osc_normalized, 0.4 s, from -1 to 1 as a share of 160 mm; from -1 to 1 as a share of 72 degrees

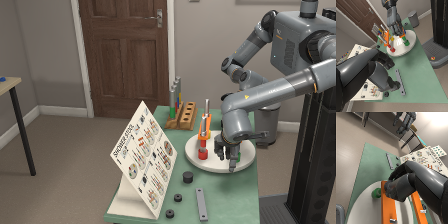R 347 123 170, 0 0 -100, 74 68 0, 29, tips 16 24 123, 26 69 124, 6 71 124, -14 43 56. L 479 400 233, 0 1 -100, -1 100 1, 51, tips 17 -13 124, 27 -80 125, 6 -80 124, -13 -40 67. Base. Camera 801 1314 916, -12 -88 -46, -99 15 -3

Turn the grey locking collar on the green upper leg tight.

[0.008, -0.001, 0.003, 0.002, -0.003, -0.506, 0.71, 0.000, 0.000, 0.000, 0.000, 0.000, 0.000, 0.000, 0.000, 0.000, 0.000, 0.000, 0.000, 0.000, 0.000, 0.000, 0.000, 0.000, 0.000, -0.06, 0.000, 0.000, 0.000, 0.000, 0.000, 0.000, 0.000, 0.000, 0.000, 0.000, 0.000, 0.000, 0.000, 0.000, 0.000]
